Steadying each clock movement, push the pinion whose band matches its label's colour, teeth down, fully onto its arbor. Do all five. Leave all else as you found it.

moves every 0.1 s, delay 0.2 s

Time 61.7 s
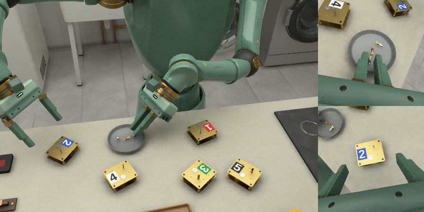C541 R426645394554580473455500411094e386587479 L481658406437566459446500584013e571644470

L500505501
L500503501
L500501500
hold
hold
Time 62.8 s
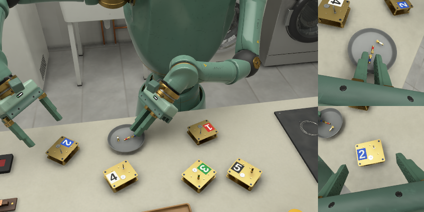C541 R426645394554580473455500411094e386587479 L481657406437566459445500584013e571644470

hold
hold
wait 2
L500502501500500500483
L500506500
L500507500500501500500
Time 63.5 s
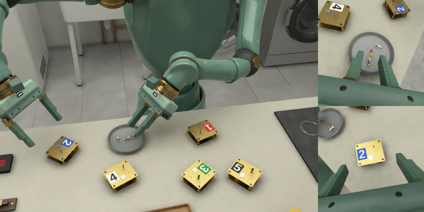C541 R426645394554580473455500411094e386587479 L481656406437566459445500584028e570643469

L500507500
L500507500
L500506501
L500505501
L500503501
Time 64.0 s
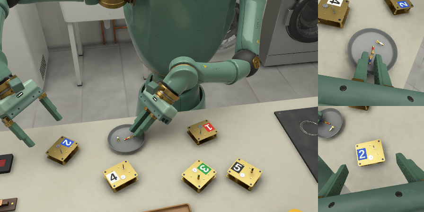C541 R426645394554580473455500411094e386587479 L481660406437566459446500584013e571644470

hold
hold
hold
L500495500
L500490500
L500487500
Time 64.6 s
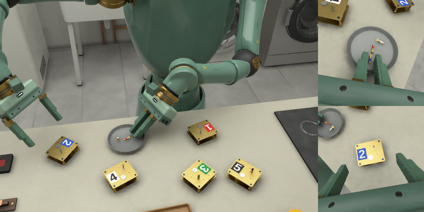C541 R426645394554580473455500411094e386587479 L481659406437566459446500584013e571644470

L500488500500500500517
L500492500
hold
hold
hold
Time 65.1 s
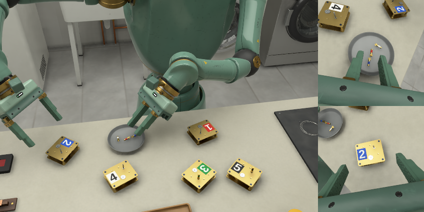C541 R426645394554580473455500411094e386587479 L481655406437566459446500584030e570643469

hold
R498489502499500499500 L503495502
R496480503498500498500 L505491504500501500500
R497483502497499494500 L504492504500503501500
R499493501495499489500 L502497501500504500500
R501509499494500488500 L498504498500504500500
R503519498494501489500 L495508497
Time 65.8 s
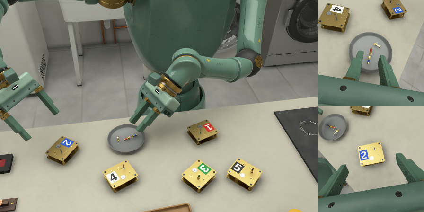C541 R425639395560575471456500410094e386586482 L483653407435565461449500586030e572642468

R502515499 L496506498
R500505500499500498500
L500499501
hold
L500500501500500500483
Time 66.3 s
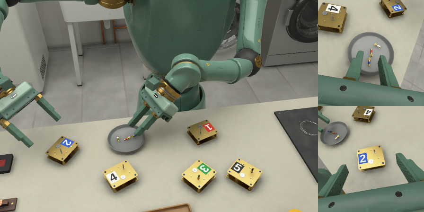C541 R426645394569564466456500410094e386587481 L481655406434566463451500587030e571642468

L500502501500498500500
R501499501 L500505501500496500500
L500507501500496500500
L500508500500497500500
L500507500
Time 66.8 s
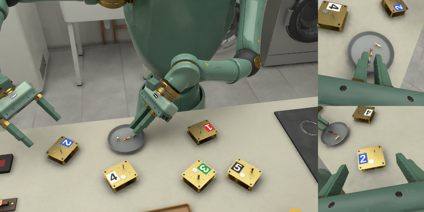C541 R426645394569564466456500410094e386587481 L481657406436566461448500585013e571643470

L500506501
L500505501
L500503500
hold
hold
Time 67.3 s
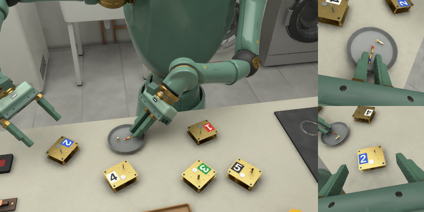C541 R426645394569564466456500410094e386587481 L481661406436566459446500584013e571644471

L501495501
L501490501
L500487500
L499488500500500500517
L500492500
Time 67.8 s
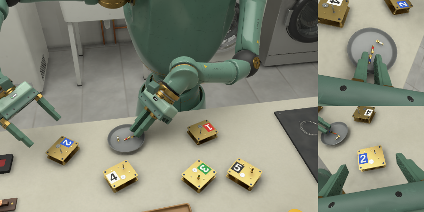C541 R426645394569564466456500410094e386587481 L481658406436566459446500584013e571643470

hold
hold
L500499501
hold
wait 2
L500503500500500500483
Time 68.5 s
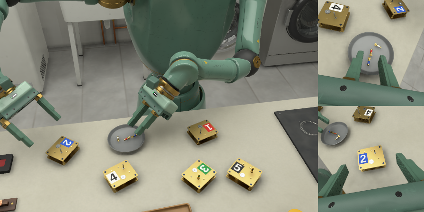C541 R426645394569564466456500410094e386587481 L481655406436566459446500584030e571643469

L500506500
L500507500
L500507500
L500507501
L500507501
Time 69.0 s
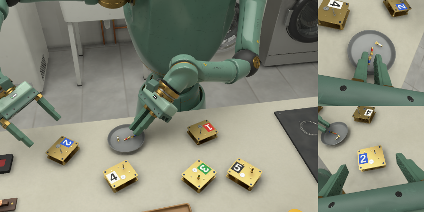C541 R426645394569564466456500410094e386587481 L481659406436566459446500584013e571644470

L500505501
L500503500
hold
hold
L500495501
L500490501
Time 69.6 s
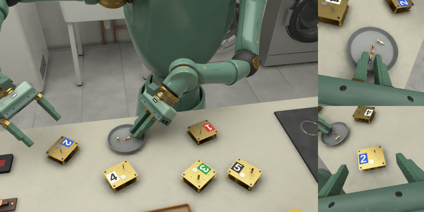C541 R426645394569564466456500410094e386587481 L481661406436565459446500584013e571644471

L500487500
L500488500500500500517
L500492500
hold
hold
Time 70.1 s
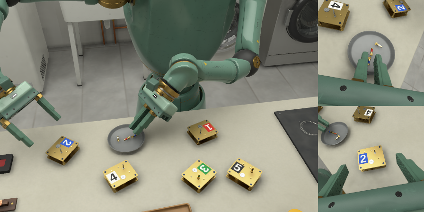C541 R426645394569564466456500410094e386587481 L481656406436566459446500584030e570643469

hold
hold
R497487502 L505492504
R494479504 L508487506500501500500
R499495502 L502496502500503500500
R506516498 L494509496500504500500
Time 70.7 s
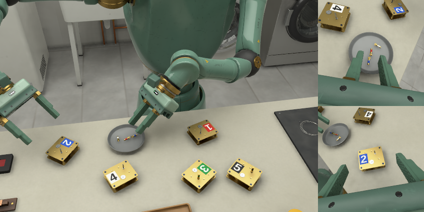C541 R425640395569564466456500410094e385586483 L483652407436566460447500585030e572643469

R505516497 L494509496500503500500
L498502499
hold
hold
L500503500500498500483
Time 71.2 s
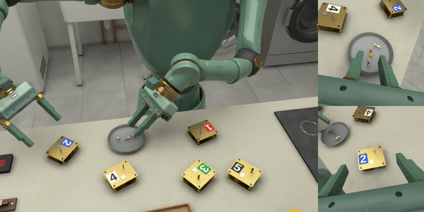C541 R426645394569564466456500410094e386587481 L481655406435566462450500587030e571642468

L501506501500497500500
L500507502500497500500
L500508501500497500500
L500507500
L501506500
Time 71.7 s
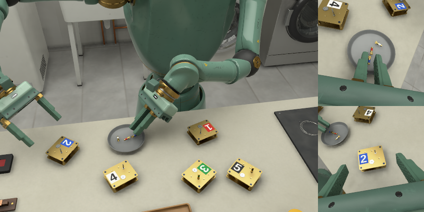C541 R426645394569564466456500410094e386587482 L481659406437566459446500584013e571644470

L501505501
L500503501
hold
hold
L500495500
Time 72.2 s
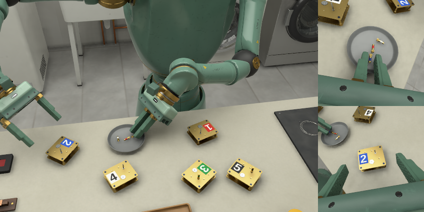C541 R426645394569564466456500410094e386587482 L481661406437566459446500584013e571645471

L500490500
L500486501
L500487501500500500517
hold
L500497500
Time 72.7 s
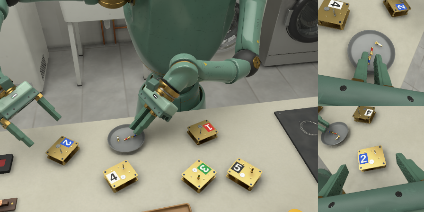C541 R426645394569564466456500410094e386587482 L481656406437566459446500584029e571643470

hold
hold
hold
L500503500500500500483
L500507500
L500508500
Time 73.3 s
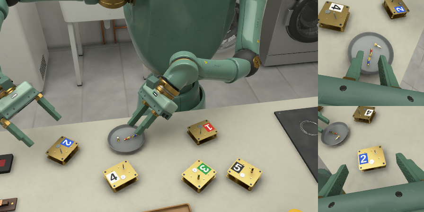C541 R426645394569564466456500410094e386587482 L481656406437566459446500584014e570643469

L500507500
L500507500
L500507500
L500505501
L500502501
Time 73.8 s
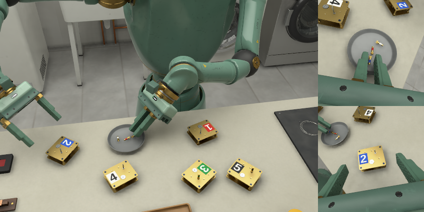C541 R426645394569564466456500410094e386587482 L481660406437566459446500584013e571644471

hold
L500501500
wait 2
L501496500
L501490501
L500486501
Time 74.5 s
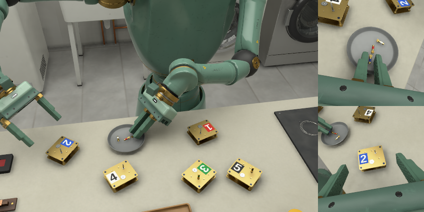C541 R426645394569564466456500410094e386587482 L481660406437566459446500584013e571644471

L499488501500500500517
L499492500
hold
L501499500
hold
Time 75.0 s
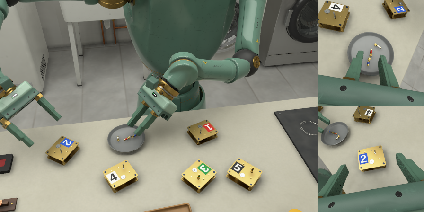C541 R426645394569564466456500410094e386587482 L481655406437566459446500584030e570643469

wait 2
R496487502 L504493503e501502501
R494479503 L507488505500501500500e503501501
R499495501 L502497502
R505516498 L495508497500502500500
R505516497 L494508497
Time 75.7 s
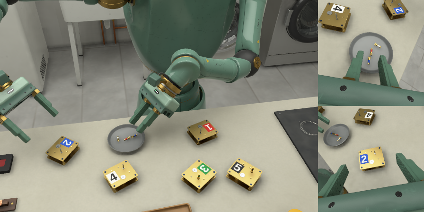C541 R425641395569564466456500410094e385586483 L482653407436566460447500585030e571643470

L498502499
R500499502
hold
L500501500500500500483
L500503500500499500500
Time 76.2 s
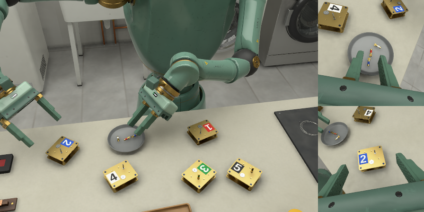C541 R426645394569564466456500410094e386587481 L481655406436566461448500585030e570643470

L501505501500498500500
L501507501
L500508500500499500500
L500507500
L500506501
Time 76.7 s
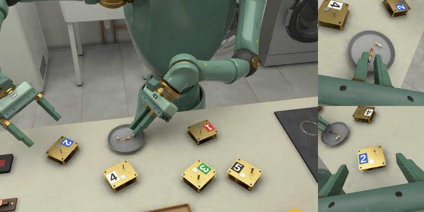C541 R426645394569564466456500410094e386587481 L481658406436566460446500584013e570644471

L501504501
L500502500
L500501500
hold
hold
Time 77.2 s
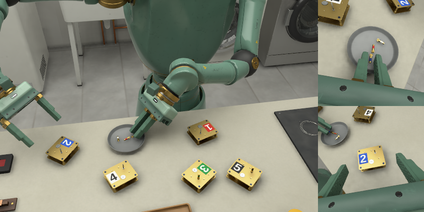C541 R426645394569564466456500410094e386587481 L481661406436566459446500584013e570645471

hold
L500495501
L500490501
L499486500
L500488500500500500517
L500493501
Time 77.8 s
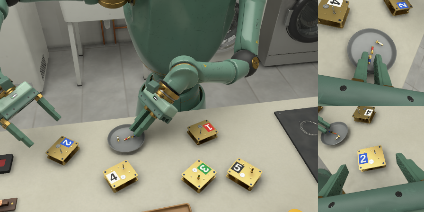C541 R426645394569564466456500410094e386587481 L481657406436566459446500584013e570644470

hold
L500499500
hold
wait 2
L500503501500500500483
L500506501
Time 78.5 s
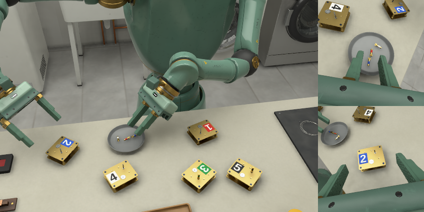C541 R426645394569564466456500410094e386587481 L481655406436566459446500584030e570643470

L501507500
L501507500
L500507501
L500506501
L501504500
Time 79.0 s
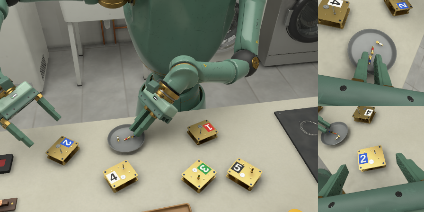C541 R426645394569564466456500410094e386587481 L481659406436566460446500584013e570644471

L501503500
hold
hold
L500495500
L500490500
L499487501
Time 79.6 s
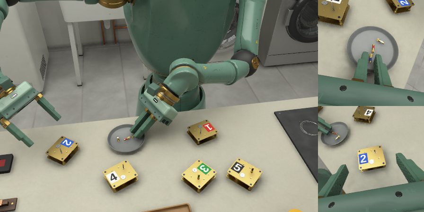C541 R426645394569564466456500410094e386587481 L481660406437566459446500584013e570645471

L500488501500500500517
L500492500
hold
hold
L500500501
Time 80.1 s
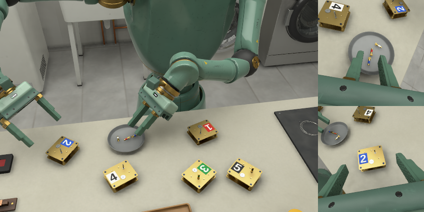C541 R426645394569564466456500410094e386587481 L481655406436566459446500584030e570643470

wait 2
R497487502 L505492503
R494479504 L508488505
R499495502 L502497502
R505515498 L494508497500501500500
R505516497 L493508496
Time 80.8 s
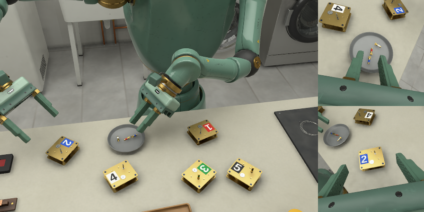C541 R425640395568564466455500410094e385586483 L483653407436566459446500584030e571643470

L498502499
hold
hold
L500504500500500500483
L500507500
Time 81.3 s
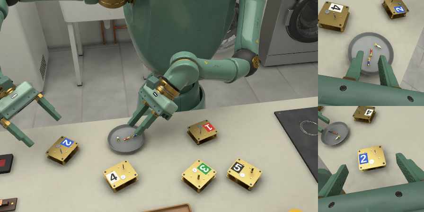C541 R426645394569564466456500410094e386587481 L481655406436566460447500585030e570643470

L500507501500499499500
L500507501
L500507501
L501506500
L501504500
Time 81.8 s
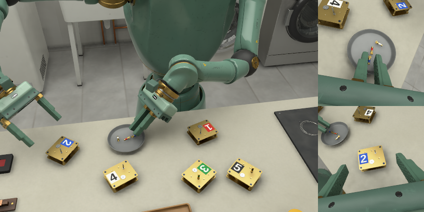C541 R426645394569564466456500410094e386587481 L481659406437566460446500584013e570644471

L500503500
hold
hold
L500495501
L501490501
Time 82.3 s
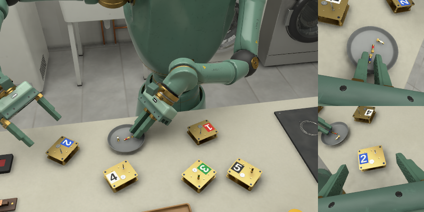C541 R426645394569564466456500410094e386587481 L481661406437566459446500584013e570645471

R500499500 L500486500
L500488500500500500517
L500493501
hold
L500499500
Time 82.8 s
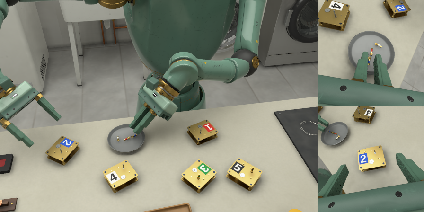C541 R426645394569564466456500410094e386587481 L481656406437566459446500584030e570643470

L500499500
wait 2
L500503500500500501483
L500506500
L500507500
L500507501
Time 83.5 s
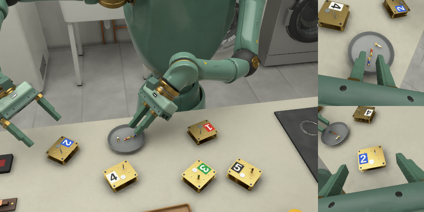C541 R426645394569564466456500410094e386587481 L481657406436566459446500584013e570644470

L500507501
L500506500
L500505500
L501503500
hold
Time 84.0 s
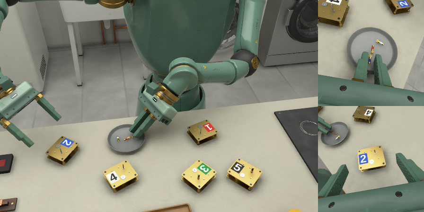C541 R426645394569564466456500410094e386587481 L481661406437566460446500584013e570645471

hold
hold
L500495501
L500490501
L499487500
L499488500500500500517
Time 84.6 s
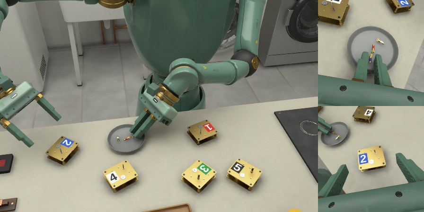C541 R426645394569564466456500410094e386587481 L481659406436566459446500584013e570644471

L500492501
hold
hold
hold
hold
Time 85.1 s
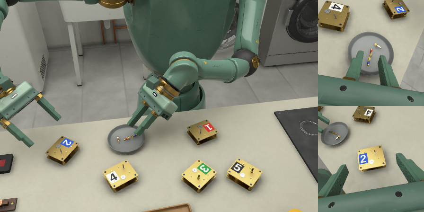C541 R426645394569564466456500410094e386587481 L481655406437566459446500584030e570643470

R497490502500500501500 L503495502
R495481503501500502500e499499507 L505492503
R497484503504500506500e500499502 L504493503
R500494501506500511500e501498495
R504510498506500512500e501502491 L498503498
R506520497505500511500e502503487 L495507497
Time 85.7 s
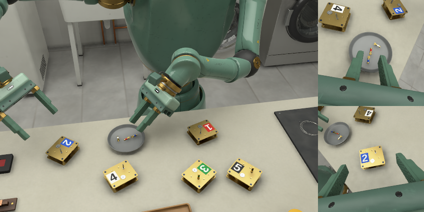C541 R425640395562572470456500410094e386586482 L482653407437566459446500584030e571644469

R504515498 L496506499
R502505500501500502500
L500499501499500499500
hold
L500499500
